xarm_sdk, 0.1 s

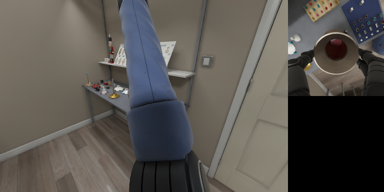R 464 -1033 1017, 0 -1 -100, -48 88 0, 121, tips 0 -74 177, 15 70 179, -15 69 179. Base. Head -72 22. Camera 82 -97 1284, 28 -88 -39, -95 -31 0
arm.set_servo_cartesian([463.5, -1033.3, 1017.1, -179.8, -0.4, -151.4])
arm.set_gripper_position(676)
arm.move_thumb(0.0, -74.2, 177.4)
arm.move_index(15.2, 70.1, 178.9)
arm.move_middle(-15.2, 68.8, 178.7)
base.move(0.0, 0.0, 0.0)
head.move(-72.2, 22.3)

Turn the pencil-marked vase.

arm.set_servo_cartesian([463.1, -1032.6, 1016.4, -179.7, 0.1, -151.9])
arm.set_gripper_position(598)
arm.move_thumb(0.0, -70.6, 177.9)
arm.move_index(15.2, 67.6, 179.9)
arm.move_middle(-15.2, 65.8, 179.7)
head.move(-72.1, 22.4)
